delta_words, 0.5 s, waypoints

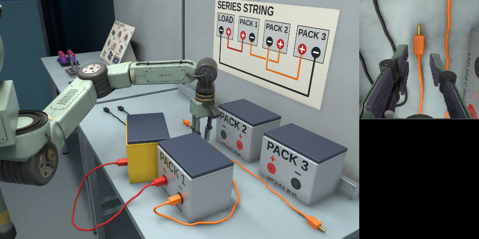R 76 519 978, -4 100 7, 90 0 43, 30. Base. Camera 577, 0 42 91, 100 0 0

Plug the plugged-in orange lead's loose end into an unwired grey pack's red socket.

R left 1 down 33 away 1 tipaway 0 B500500500
